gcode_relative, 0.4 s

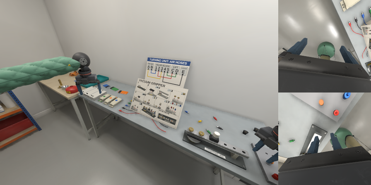R 278 -607 117, 0 0 -100, -100 -1 0, 38. L 742 217 259, 0 0 -100, 0 -100 0, 110. Base. Camera 147 -17 571, 86 -14 -50, -16 -99 0

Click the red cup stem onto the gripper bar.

T1 G91 G1 X-42.8 Y-38.9 Z-29.2 A-0.1 B0.0 C-1.6 S38.3
